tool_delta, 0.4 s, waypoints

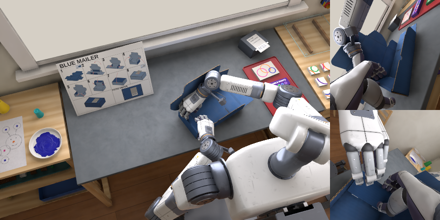R 123 1258 621, -3 100 1, -83 -2 -56, 37, tips 14 21 125, 21 72 125, 4 74 126, -12 74 122, -28 76 109. L 167 1243 528, -26 92 29, -23 24 -94, 64, tips 15 -7 124, 21 -86 125, 4 -87 125, -12 -87 122, -28 -89 109. Base. Camera 1349, 0 89 46, 100 0 0

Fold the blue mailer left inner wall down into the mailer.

R499495520505500501504t500500500i499510502m500500500r500500500l500500500 L493500505501512534499t500499500i500500500m500500500r500500500l500500500 B500500500
